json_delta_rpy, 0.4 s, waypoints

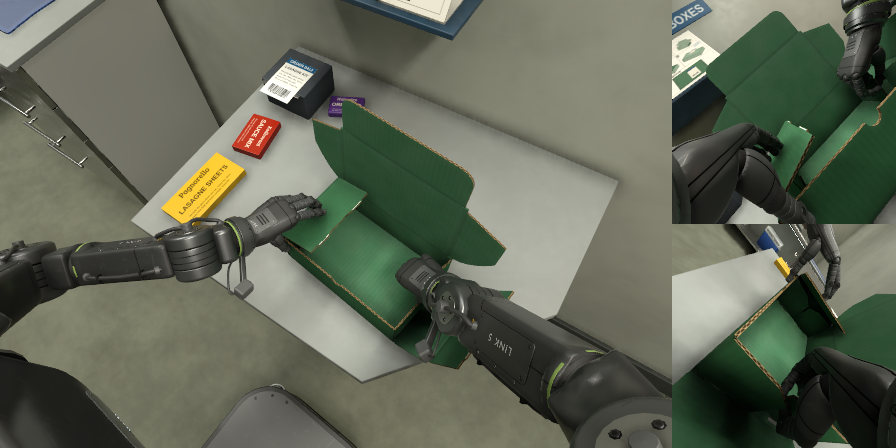R 504 -83 32, 19 -5 -98, 21 98 0, 0, tips 6 26 92, 17 38 90, 6 38 50, -8 36 44, -18 35 42. L 462 131 88, 42 -11 -90, -87 24 -44, 80, tips 13 7 104, 15 -86 105, 3 -84 105, -11 -79 103, -23 -80 90. Base. Camera 267 -164 751, 32 34 -89, 61 -79 -8

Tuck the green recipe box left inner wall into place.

{"right": {"position": {"x": -3.7, "y": 0.9, "z": -15.0}, "rotation": {"roll": 1.6, "pitch": 2.1, "yaw": 0.2}, "thumb": {"thumb_x": 10.9, "thumb_y": 25.7, "thumb_z": -18.3}, "index": {"index_x": 3.7, "index_y": -14.5, "index_z": -15.3}, "middle": {"middle_x": -0.3, "middle_y": -0.4, "middle_z": 3.1}, "ring": {"ring_x": -0.7, "ring_y": 0.0, "ring_z": 2.5}, "little": {"little_x": 0.5, "little_y": 0.0, "little_z": 0.2}}, "left": {"position": {"x": 1.3, "y": -8.5, "z": -6.8}, "rotation": {"roll": 1.3, "pitch": 6.0, "yaw": -12.1}, "grip": 0.82, "thumb": {"thumb_x": 0.0, "thumb_y": -2.0, "thumb_z": 1.0}, "index": {"index_x": 2.0, "index_y": 2.0, "index_z": 1.0}, "middle": {"middle_x": 0.3, "middle_y": 0.5, "middle_z": 0.1}, "ring": {"ring_x": -0.1, "ring_y": 0.2, "ring_z": 0.1}, "little": {"little_x": -0.1, "little_y": -0.4, "little_z": 0.1}}}
